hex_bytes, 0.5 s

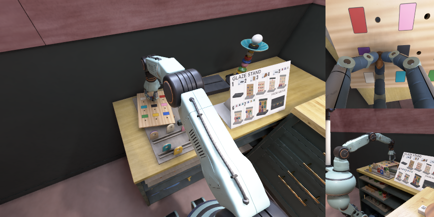R -60 635 648, 2 100 2, -42 3 -91, 7, tips 0 -11 146, 9 6 147, -11 6 147. Base. Camera 697, 0 75 66, 100 0 0

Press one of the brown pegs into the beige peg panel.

8188138467B67FE7FFFFF8008008007F07F57F08148087F4800800800
